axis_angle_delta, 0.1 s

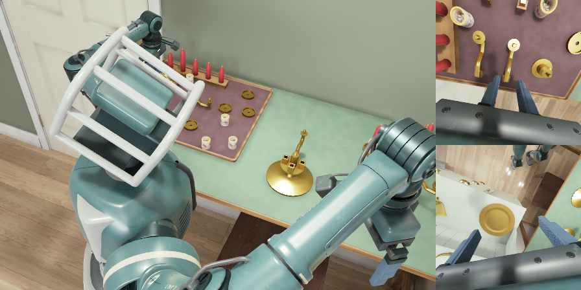R 371 -304 473, 0 0 -100, 0 100 0, 110. L 129 698 96, -1 0 -100, -58 -81 0, 32. Base. Camera 58 -603 1040, 17 68 -71, 98 -20 4

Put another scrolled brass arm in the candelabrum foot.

right position: 0.0 0.0 0.0
left position: -0.7 0.8 -0.2; rotation: 0.27 0.16 0.95 1.6
base: 0.0 0.0 0.0
